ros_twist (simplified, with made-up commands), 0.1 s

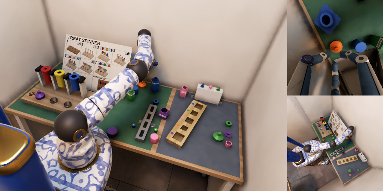R 690 -45 87, 1 1 -100, -66 75 0, 30, tips 0 -23 147, 20 11 146, -20 12 147. Base. Camera -320 -365 838, 72 22 -66, 32 -94 5

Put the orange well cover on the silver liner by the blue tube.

twist: {linear: {x: -0.017, y: -0.014, z: -0.112}, angular: {x: 0.00, y: 0.00, z: 0.00}}
gripper: {position: 0.029}
thumb: {thumb_x: 0.000, thumb_y: 0.000, thumb_z: 0.000}
index: {index_x: 0.000, index_y: 0.000, index_z: 0.000}
middle: {middle_x: 0.000, middle_y: 0.000, middle_z: 0.000}
cmd_vel: {linear: {x: 0.000, y: 0.000}, angular: {z: 0.00}}
